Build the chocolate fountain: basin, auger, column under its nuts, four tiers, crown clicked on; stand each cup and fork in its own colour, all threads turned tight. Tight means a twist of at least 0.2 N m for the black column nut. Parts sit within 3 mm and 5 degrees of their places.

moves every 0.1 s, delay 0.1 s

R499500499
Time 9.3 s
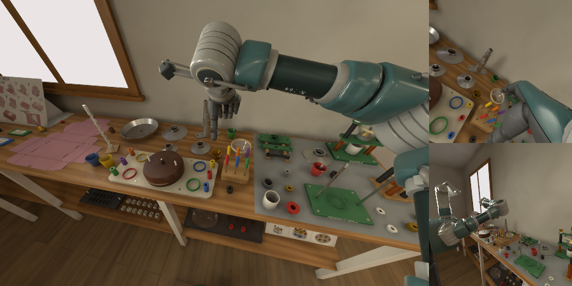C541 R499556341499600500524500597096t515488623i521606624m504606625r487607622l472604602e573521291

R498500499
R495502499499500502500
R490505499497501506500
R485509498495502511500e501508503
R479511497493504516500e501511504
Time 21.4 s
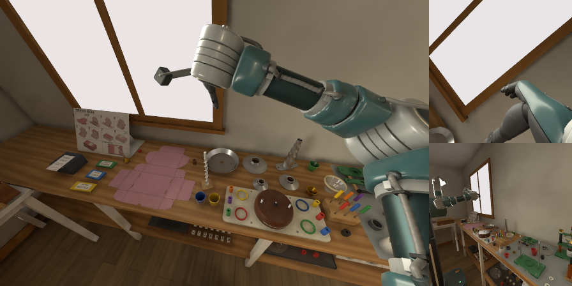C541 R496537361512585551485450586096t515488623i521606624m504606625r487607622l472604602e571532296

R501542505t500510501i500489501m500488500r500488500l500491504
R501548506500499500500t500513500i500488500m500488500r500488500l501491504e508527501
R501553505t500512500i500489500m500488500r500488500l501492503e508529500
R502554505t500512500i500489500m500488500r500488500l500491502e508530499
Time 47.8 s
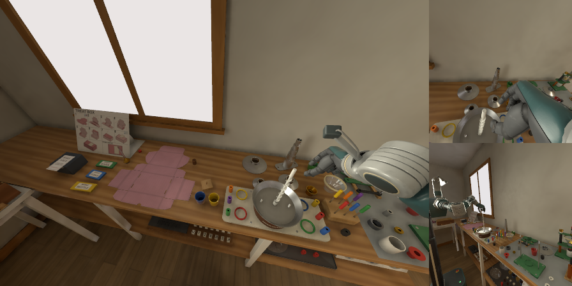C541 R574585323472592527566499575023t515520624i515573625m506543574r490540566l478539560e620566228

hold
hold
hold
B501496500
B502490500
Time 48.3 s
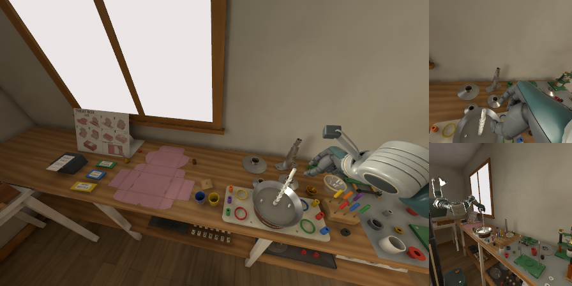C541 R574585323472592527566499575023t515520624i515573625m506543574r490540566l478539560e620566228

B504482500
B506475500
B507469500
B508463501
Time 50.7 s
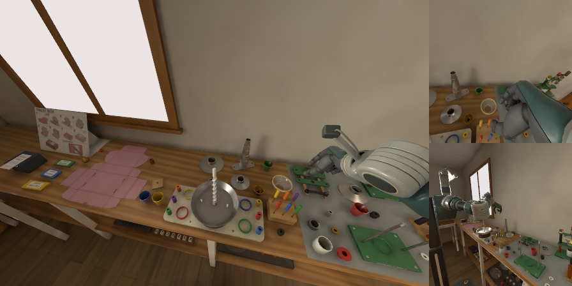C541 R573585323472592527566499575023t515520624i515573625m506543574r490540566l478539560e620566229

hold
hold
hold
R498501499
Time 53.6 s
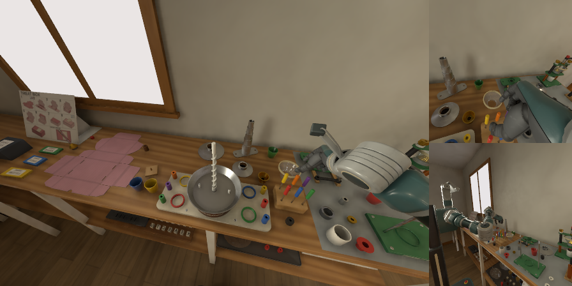C541 R570588330473590535574497567034t515513624i515581625m506543574r490540566l478539560e617572238

R480513533509516502500
R480513532509516502500
R480513533509516503500e473520538
R480513533508516503500
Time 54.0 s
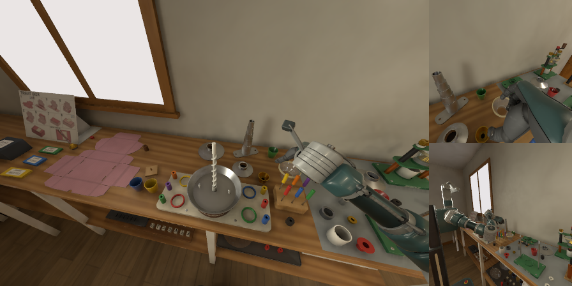C541 R563593344480584551588493548043t515507624i515587625m506543574r490540566l478539560e608584255

R480512533508516503500
R479513533509517503500
R479514533509517503500
R479514533509516503500
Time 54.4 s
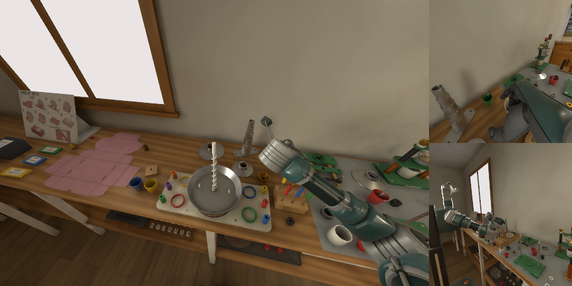C541 R555598359490576564597492525043t515507624i515587625m506543574r490540566l478539560e595591270

R480513534508516503500e461508528
R480514534508516503500e459504527
R480513534509516503500
R480514534509516503500
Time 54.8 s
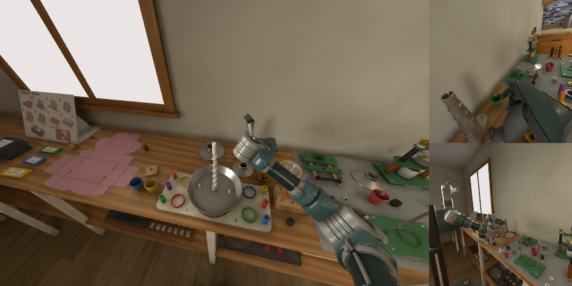C541 R548604374503568573600495501043t515507624i515587625m506543574r490540566l478539560e578595282

R481514532508515503500
R486518521506510502500
R492520509503505501500
R498515501
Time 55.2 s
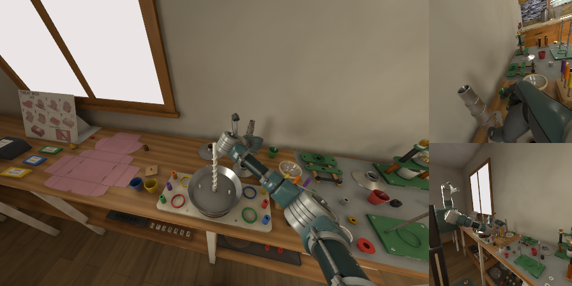C541 R541610386515560579598500481043t515507624i515587625m506543574r490540566l478539560e560596290

hold
hold
hold
R501507511t500507500i500495500
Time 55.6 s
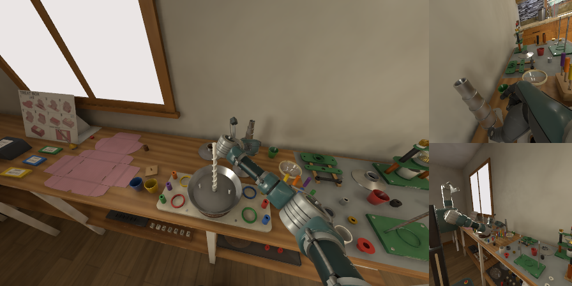C541 R541614387516559579598500480043t515507624i515587625m506543574r490540566l478539560e558597289

R503515521e488493508
R503520525i500495500
R503518521t500504500i500495500
R502514514i500495500
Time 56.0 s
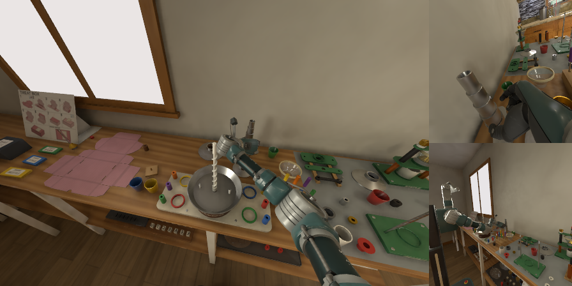C541 R542619394517559579598500479034t515513624i515582625m506543574r490540566l478539560e554595292

R501508509t500503500i500495500
Rt500503500i500495500
Rt500504500i500495500
R499499499i500498500
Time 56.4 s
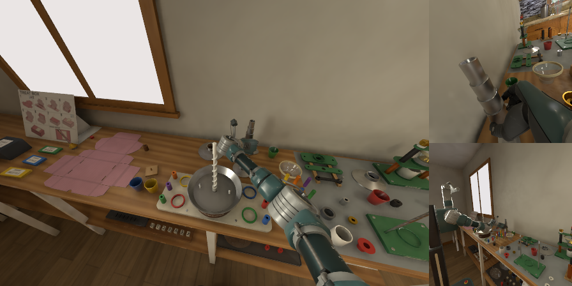C541 R543624398517559579598500480028t515516624i515576625m506543574r490540566l478539560e550594293

Rt501505500i501494499m500500499
Rt502516497i502483496m500500497r500500498l501501498
Rt502526494i503474493r500500497
R499498499t502528493i503473492m500500497l501500497
R499488499t502529492i503471491m500500497r500500497l500500498
R498477498500498500500m500500497r500500497l500500498
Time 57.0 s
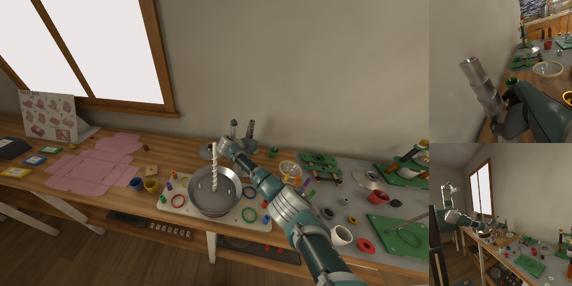C541 R543624398516559579598500480025t515519624i515573625m506544571r490540563l479540557e550594293

R495468492501492500500t504529492i505472492m500500497r500500497l500500498
R493465485501486500500m500500497r500500497l501501498e535500491
R492466481501482500500e539500488
R491467481501481500500t506528492i504471491m500500497r500501497l500501498e537498488
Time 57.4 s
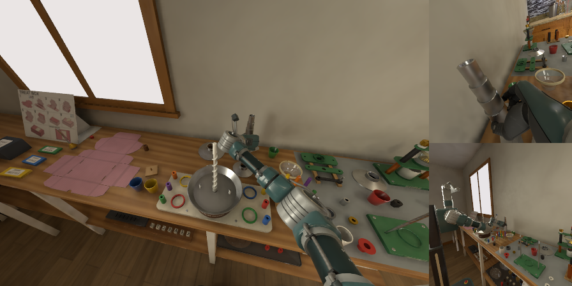C541 R541611395506559580600500493024t512519624i515574625m507544567r490540560l479540554e562594290

R490470481500480500500e533498487
R490470482500480500500e531495488
R490470483500481500500m500501498r499501499l500501498e529493488
R490471483501481500500e527492489
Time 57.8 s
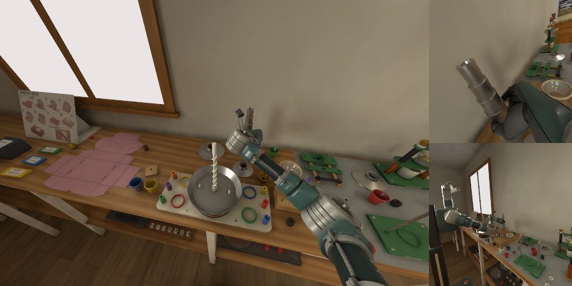C541 R537601388486559579598501517024t513519624i515574625m507544565r490541557l479541553e572593286

R489471483501481500500e526491489
R490472482500481500500r500501499
R490472483500480500500
R490473483500480500500
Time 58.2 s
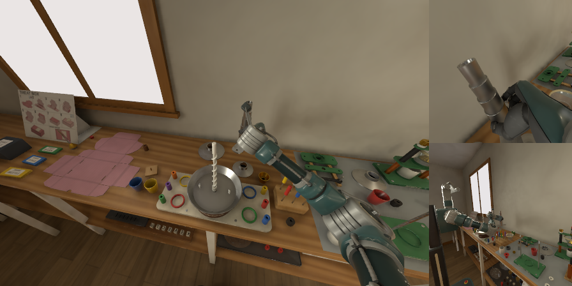C541 R532590382465559573590501543025t513519624i515574625m507545563r490542557l478542551e583589281

R490474483501481500500
R489474483501481500500
R489475484500481500500e518485491
R489475484500480500500e518483491
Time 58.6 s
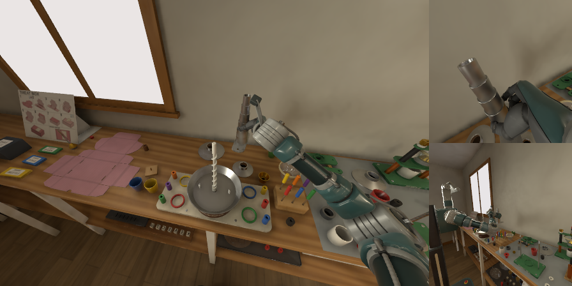C541 R528580375446559560575501566025t514519624i515574625m507545563r490542556l478542551e591585277

R490476484500480500500e516485491
R490477483500481500500e513486493
R489477484500481500500e512485494
R489478484500481500500
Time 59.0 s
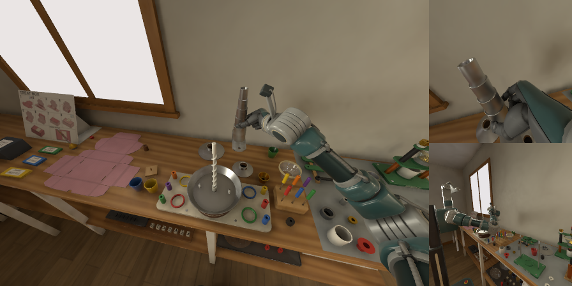C541 R523571368432559543554501584025t514519624i515574625m507545563r490542556l478542551e597579274

R489478484500481500500
R488479484500481500500
R488479485500481500500
R488479485500480500500
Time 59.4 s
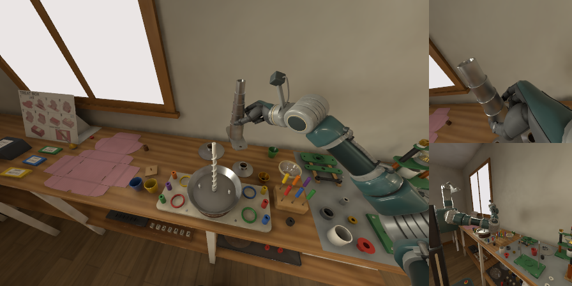C541 R518562361422559523529501596025t514519624i515574625m507545563r490542556l478542551e600574273

R488480484500480500500t506528492
R488480484500481500500
R488480485501481500500
R487481485500481500500
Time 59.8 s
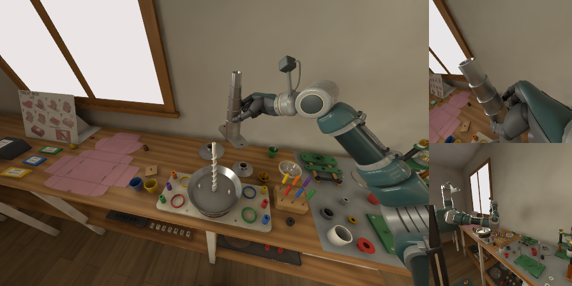C541 R513554354419559500502501600025t515519624i515574625m507545563r490542556l478542551e599570275

R487482485500481501500
R487481484500481500500
R487482484500480500500
R487481484500480500500
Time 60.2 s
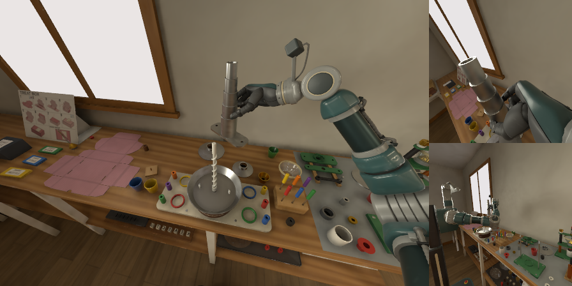C541 R509547347422558479474501597025t515519624i515574625m507545563r490542556l478542551e595568280

R486483484500481500500
R486483484500481500500
R486484483500481500500
R486484483500481500500
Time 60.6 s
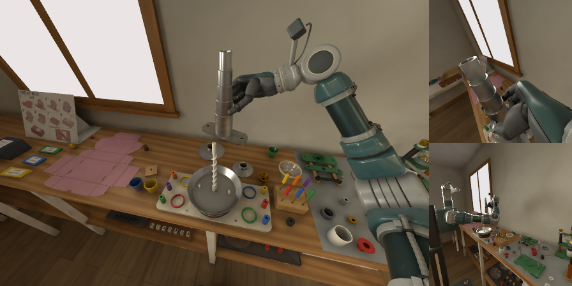C541 R504540340431558458449501586025t515519624i515574625m507545563r490542556l478542551e588565287

R485485483500481500500
R485488483500481500500
R488499487500486500500
R492510492500492500500
